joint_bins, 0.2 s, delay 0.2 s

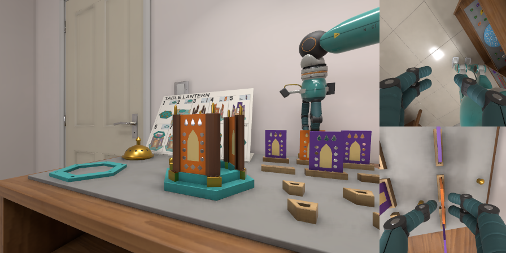R joints 124 107 -97 88 -82 88 -124, 473 -563 110, 10 -13 -99, 64 -75 16, 17, tips 0 -18 145, 12 16 147, -12 16 147. L joints 155 106 -92 122 -54 110 -37, 327 324 235, 0 0 -100, 0 -100 0, 35, tips 0 27 145, 12 -25 146, -12 -25 146. Torso joints 403. Base. Head -25 0. Camera 180 -37 123, 91 -42 0, -42 -91 0

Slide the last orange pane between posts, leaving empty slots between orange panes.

128 128 128 128 128 128 128 1 128 131 128 128 125 128 128 124 128 128 128 128 128 128 128 128 72 128 128 128 128 128 128 128 128 128 128 128 128 128 128 128
